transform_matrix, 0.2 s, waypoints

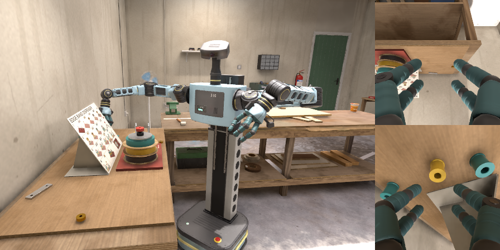R 439 -595 923, 33 15 -93, -40 91 1, 46, tips 19 -31 131, 19 31 131, -19 31 131, -19 -31 131. L 434 333 1069, 47 -47 -75, 71 70 0, 46, tips 19 31 131, 19 -31 131, -19 -31 131, -19 31 131. Base. Camera 1209 685 1322, -77 -59 -26, -61 79 2
right matrix: -0.855 -0.405 0.325 0.439 -0.375 0.914 0.151 -0.595 -0.359 0.007 -0.933 0.923; gripper: 0.046; thumb: 0.019 -0.031 0.131; index: 0.019 0.031 0.131; middle: -0.019 0.031 0.131; ring: -0.019 -0.031 0.131
left matrix: -0.525 0.710 0.470 0.434 0.529 0.705 -0.473 0.333 -0.666 0.000 -0.746 1.069; gripper: 0.046; thumb: 0.019 0.031 0.131; index: 0.019 -0.031 0.131; middle: -0.019 -0.031 0.131; ring: -0.019 0.031 0.131
base: 0.000 0.000 0.000

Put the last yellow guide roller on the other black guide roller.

right matrix: -0.855 -0.403 0.327 0.439 -0.374 0.915 0.149 -0.595 -0.359 0.005 -0.933 0.906; ring: -0.019 -0.030 0.131
left matrix: -0.525 0.709 0.470 0.434 0.528 0.705 -0.474 0.333 -0.667 -0.001 -0.745 1.069; thumb: 0.019 0.032 0.131; middle: -0.019 -0.030 0.131
